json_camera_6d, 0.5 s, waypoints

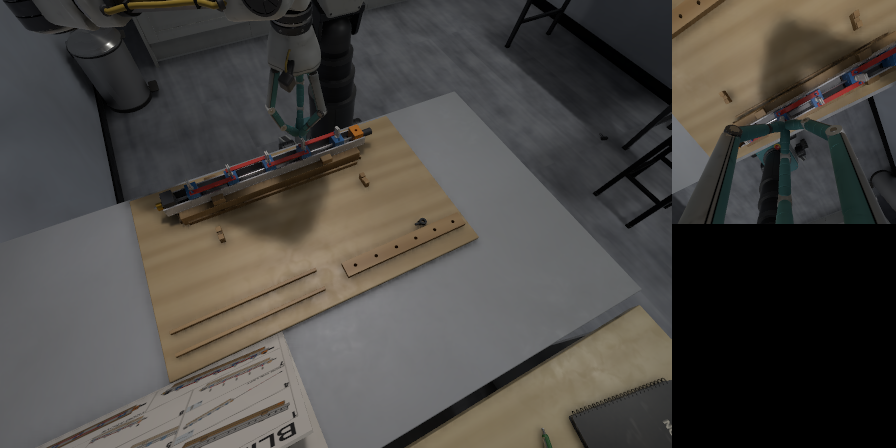R -70 -184 649, -4 49 87, -84 -49 24, 0, tips 0 -3 200, 6 4 200, -4 5 200. Base. Camera 607, 3 -49 -87
{"arm": {"position": [-0.070, -0.184, 0.649], "rotation": [-0.541, 0.724, -0.429, -0.841, -0.487, 0.238], "gripper": 0.000, "thumb": [0.000, -0.003, 0.200], "index": [0.006, 0.004, 0.200], "middle": [-0.004, 0.005, 0.200]}, "base": [0.000, 0.000, 0.000]}

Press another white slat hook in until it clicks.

{"arm": {"position": [-0.071, -0.168, 0.679], "rotation": [-0.523, 0.735, -0.431, -0.852, -0.472, 0.228], "gripper": 0.000, "thumb": [0.000, 0.002, 0.198], "index": [0.001, 0.000, 0.198], "middle": [0.002, 0.000, 0.197]}, "base": [0.000, 0.000, 0.000]}
